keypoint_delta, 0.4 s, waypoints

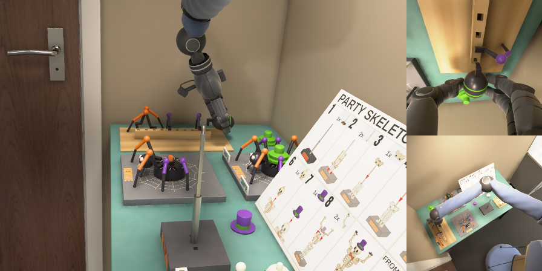R 92 416 1157, 41 89 21, -21 -14 97, 38, tips 0 -30 176, 15 30 178, -15 30 178. Base. Camera 1276, 3 37 93, 100 -8 0

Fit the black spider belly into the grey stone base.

R501481499497498514503502485t500522493i500483496m500483495 B500500500
